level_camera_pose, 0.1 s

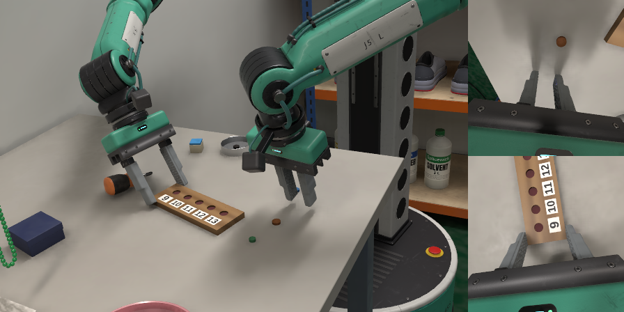R -161 446 798, 36 87 -34, -69 1 -72, 59. L 59 437 726, 17 97 19, -77 1 64, 24. Camera 463, -4 45 89, 100 10 0
R460612449536587466431501428059 L515609431517597519423501564024

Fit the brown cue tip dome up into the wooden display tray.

R460612449537587466431501428049 L514609431
